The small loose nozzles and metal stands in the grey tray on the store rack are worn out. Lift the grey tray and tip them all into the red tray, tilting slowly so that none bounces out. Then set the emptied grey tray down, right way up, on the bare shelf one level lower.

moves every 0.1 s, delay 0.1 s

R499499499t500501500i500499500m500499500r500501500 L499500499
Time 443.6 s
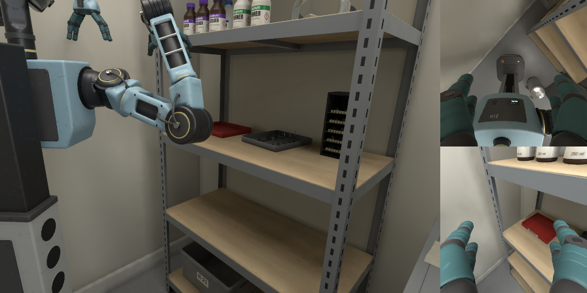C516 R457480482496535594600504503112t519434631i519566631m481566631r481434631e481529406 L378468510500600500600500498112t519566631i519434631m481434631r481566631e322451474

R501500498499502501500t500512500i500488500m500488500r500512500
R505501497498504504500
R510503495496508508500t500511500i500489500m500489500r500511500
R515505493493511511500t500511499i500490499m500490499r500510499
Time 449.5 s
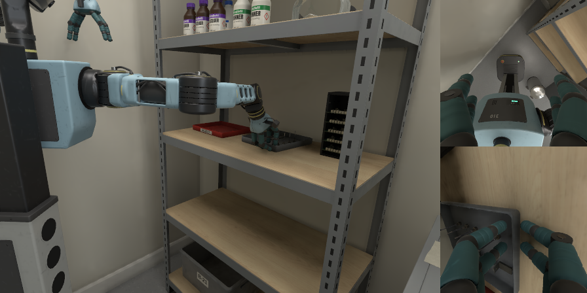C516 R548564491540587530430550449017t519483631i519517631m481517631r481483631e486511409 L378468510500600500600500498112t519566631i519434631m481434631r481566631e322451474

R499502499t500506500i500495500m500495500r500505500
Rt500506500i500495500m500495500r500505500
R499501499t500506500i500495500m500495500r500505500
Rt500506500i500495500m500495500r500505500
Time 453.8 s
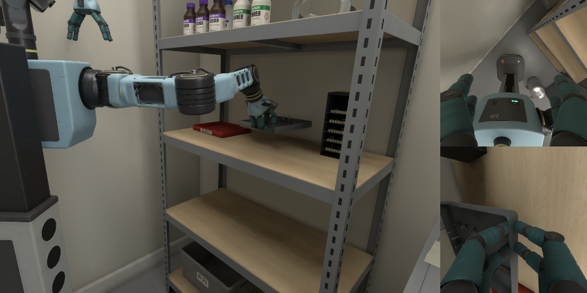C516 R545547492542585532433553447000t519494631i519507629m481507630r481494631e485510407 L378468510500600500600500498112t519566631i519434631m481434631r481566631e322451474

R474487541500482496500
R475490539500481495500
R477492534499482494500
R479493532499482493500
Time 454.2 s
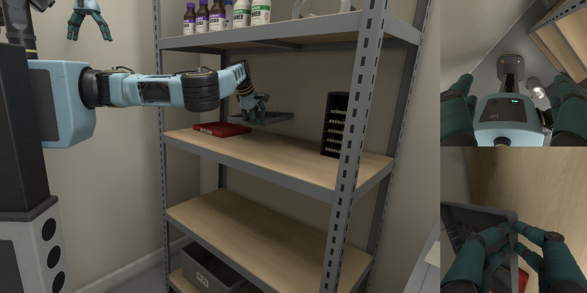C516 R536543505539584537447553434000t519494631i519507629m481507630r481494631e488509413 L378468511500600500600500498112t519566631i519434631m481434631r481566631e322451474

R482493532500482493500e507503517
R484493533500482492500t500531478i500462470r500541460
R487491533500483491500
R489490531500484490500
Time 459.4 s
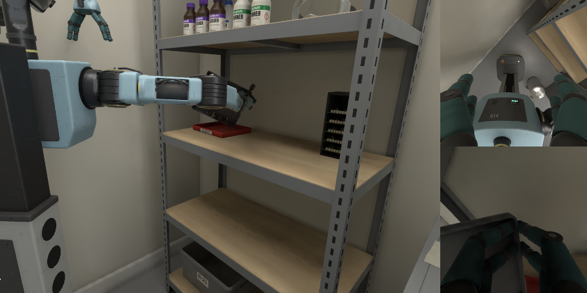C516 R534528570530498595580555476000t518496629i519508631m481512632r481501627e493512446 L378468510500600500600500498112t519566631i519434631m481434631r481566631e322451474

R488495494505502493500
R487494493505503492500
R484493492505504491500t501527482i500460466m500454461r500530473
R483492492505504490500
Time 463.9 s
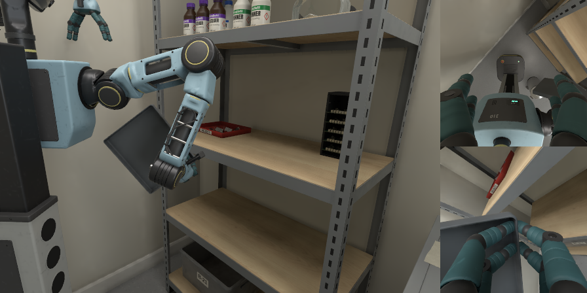C516 R473576456511528595552580470000t519496630i519508631m481510631r481499628e489490425 L378468510500600500600500498112t519566631i519434631m481434631r481566631e322451474

R491544494478499509500e506511517
R494544496479501510500m500455454r499529479
R497544498479502510500i499459460r499531477
R502545499481505511500t500528482i499460461m500457456r499533475
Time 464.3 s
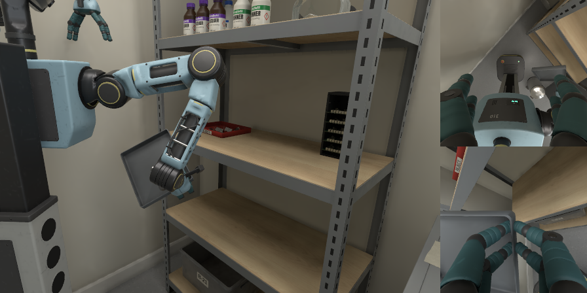C516 R470592454506552585545575451000t519493631i519506630m481507630r481495631e491496432 L378468510500600500600500498112t519566631i519434631m481434631r481566631e322451474

R507545500482508512500t500530481i499461464m500459459r499536472
R513543502485511513500t500531479i499462465m499463464r499540467
R518542504487514512500t500530480i499463466m499464465r499540467
R522540507490516511500
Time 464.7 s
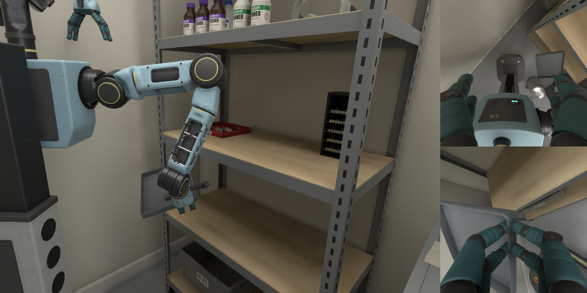C516 R472607454505568573532568434000t519492632i519504629m481503627r481492632e492499433 L378468510500600500600500498112t519566631i519434631m481434631r481566631e322451474

R525539510492518511500t500531479m499464466r499540467
R529538515493520510500
R532538518494521509500
R533538522495521507500m500464467r499541466
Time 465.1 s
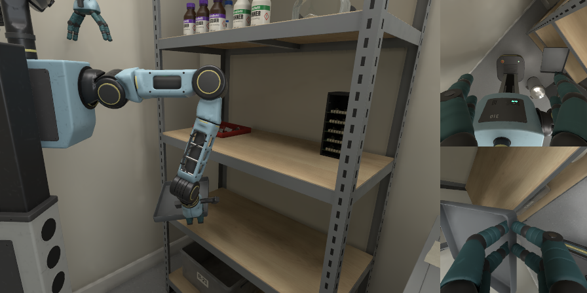C516 R483623458510578562506562422000t519492632i519504629m481503627r481492632e493506435 L378468510500600500600500498112t519566631i519434631m481434631r481566631e322451474

R534538523496522506500
R534536525497522505500
R534534525498522505500
R532530525498522504500i500463467m500464469r499541465
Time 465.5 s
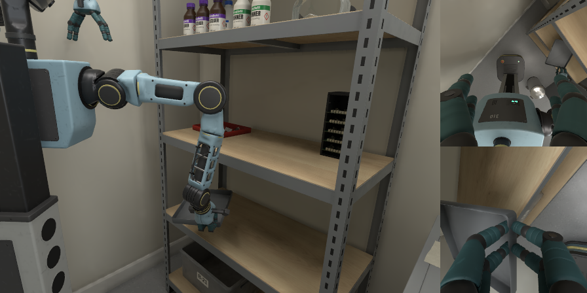C516 R493635465518582555483557420000t519492632i519504629m481503627r481492632e493515438 L378468510500600500600500498112t519566631i519434631m481434631r481566631e322451474

R531528524498522504500
R529529523498523504500
R529532522498522504500
R528538522498520503500m500465469r500541463
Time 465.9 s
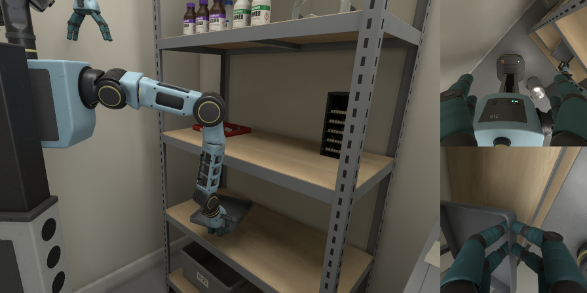C516 R506648475528585545457553427000t519492632i519504629m481503627r481492632e492524442 L378468510500600500600500498112t519566631i519434631m481434631r481566631e322451474

R526543522499517502500
R521542518499512501500t500532478i500463468m500465470
R514535513
R507526506499503500500
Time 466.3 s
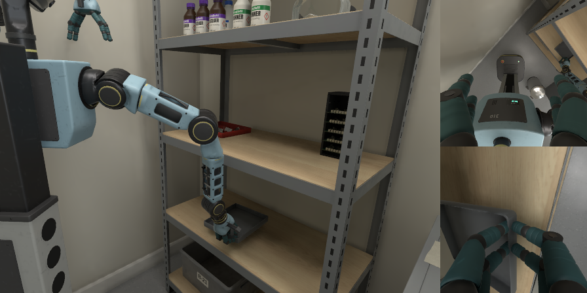C516 R514663483532587537442549435000t519492632i519504629m481503627r481492632e487538448 L378468511500600500600500498112t519566631i519434631m481434631r481566631e322451474

R503520502498501501500t500531478m500466471r500542462
R501515499498500502500
R500510499498500502500
Rm500466472
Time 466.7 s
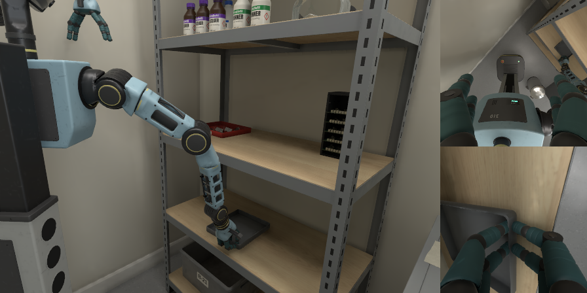C516 R516670484531589534440546435000t519493632i519504629m481503627r481492632e482548450 L378468510500600500600500498112t519566631i519434631m481434631r481566631e322451474

R499501499
hold
Rt500531478i500463468m500467473r500542461
hold
R500500500499499499500t500525485i500470478m500474482r500535473
Rt500509496i500489494m500490495r500514493
Rt500499500i500501500m500501500r500499500
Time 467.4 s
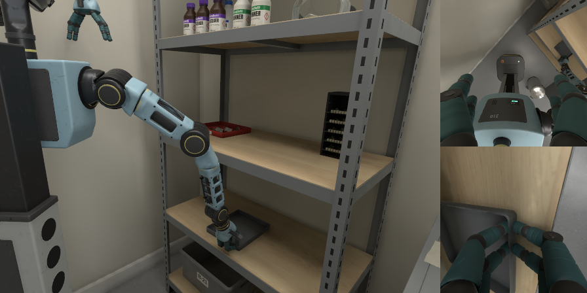C516 R516671484530589534439545435000t519493632i519505629m481503627r481492632e481549450 L378468510500600500600500498112t519566631i519434631m481434631r481566631e322451474

R499500500500500499500t500497500i500503500m500503500r500497500
Rt500495499i500504500m500505500r500496499
Rt500492499i500510501m500512503r500492499
Rt500493499i500511501m500514503
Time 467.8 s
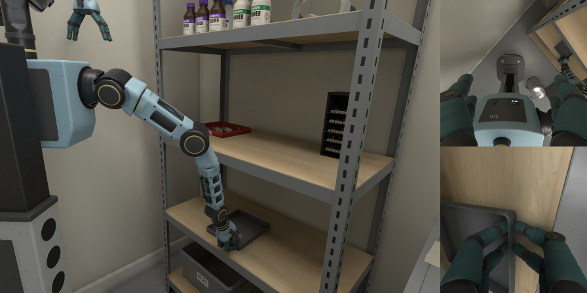C516 R516671484531589533440545434003t519489632i519508629m481506627r481488632e480549451 L378468510500600500600500498112t519566631i519434631m481434631r481566631e322451474

Rt500497500i500506501m500508503r500497499
R499498499i500504502m500503502
R499494499i500503502
R499487499t500494500i500511502m500510502r500494500
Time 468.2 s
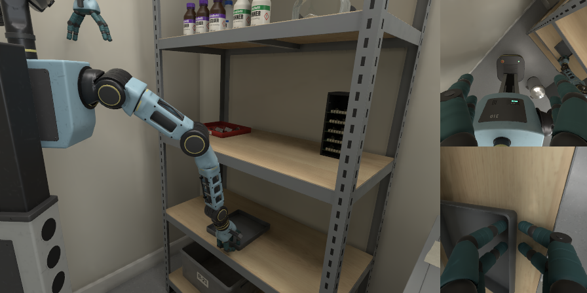C516 R516671484531589533440545434015t519483631i519514630m481514629r481483631e480549451 L378468510500600500600500498112t519566631i519434631m481434631r481566631e322451474

R499476499t500484500i500522501m500520501r500484500
R496466497i500517500m500517500
R490459490i500510500m500511500r500489500
R482458482
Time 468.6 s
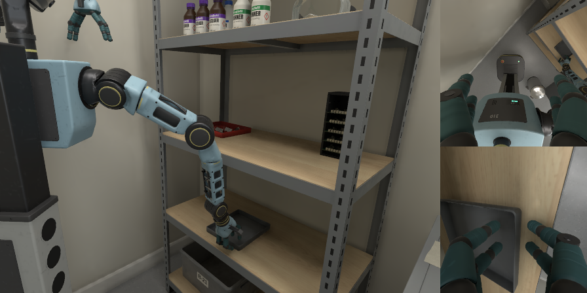C516 R515665483531589533440545434044t519471631i519531632m481529631r481472631e485542451 L378468510500600500600500498112t519566631i519434631m481434631r481566631e322451474

R474462473m500501500
R469468469
R470476470
R475484475
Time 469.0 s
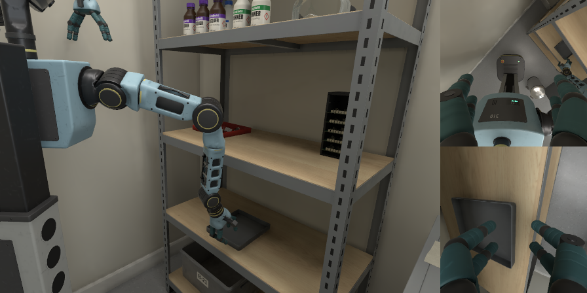C516 R508652476531589533440546434050t519467631i519533632m481533631r481467631e491527445 L378468510500600500600500498112t519566631i519434631m481434631r481566631e322451474

R484491484
hold
hold
hold
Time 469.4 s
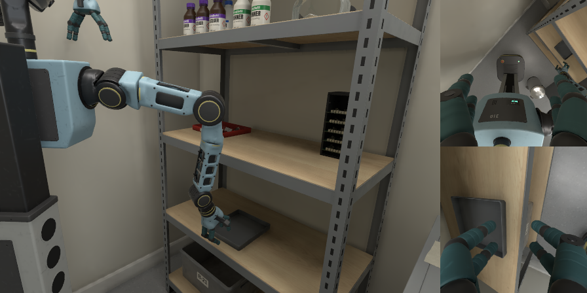C516 R502648469531589533440546434050t519467631i519533632m481533631r481467631e492523442 L378468510500600500600500498112t519566631i519434631m481434631r481566631e322451474

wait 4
R500500500
hold
hold
hold
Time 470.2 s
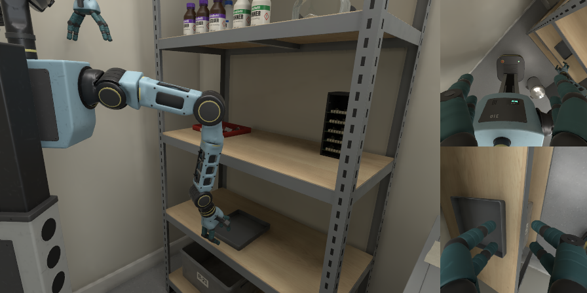C516 R502648469531589533440545434050t519467631i519533632m481533631r481467631e492523442 L378468510500600500600500498112t519566631i519434631m481434631r481566631e322451474

hold
hold
hold
hold
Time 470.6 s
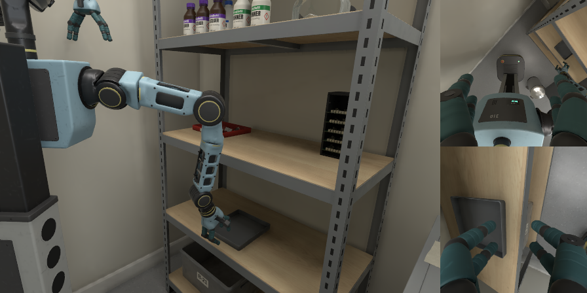C516 R502648469531589533440545434050t519467631i519533632m481533631r481467631e492523442 L378468510500600500600500498112t519566631i519434631m481434631r481566631e322451474

hold
hold
hold
hold
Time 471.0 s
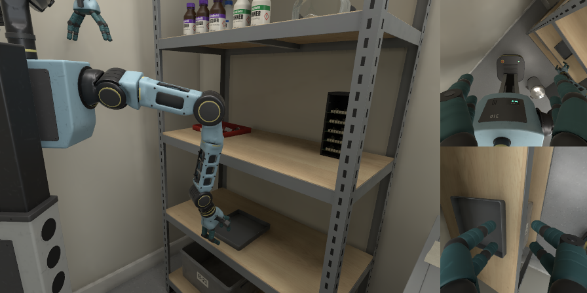C516 R502648469531589533440545434050t519467631i519533632m481533631r481467631e492523442 L378468510500600500600500498112t519566631i519434631m481434631r481566631e322451474

done
